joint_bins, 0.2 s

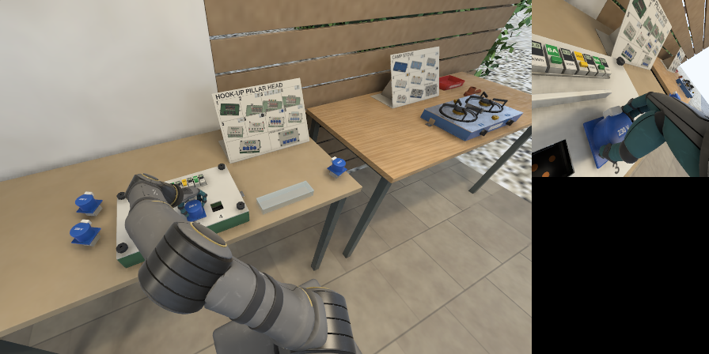R joints -63 41 -45 89 -10 58 93, 511 146 92, 0 0 -100, 49 -87 0, 44, tips 13 11 105, 19 67 105, 4 67 105. Torso joints 510. Base. Camera 13 125 665, 65 -30 -70, -43 -90 0

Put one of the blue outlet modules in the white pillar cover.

128 130 129 128 128 127 129 92 128 128 128 128 128 128 128 128 128 128 128 128 128
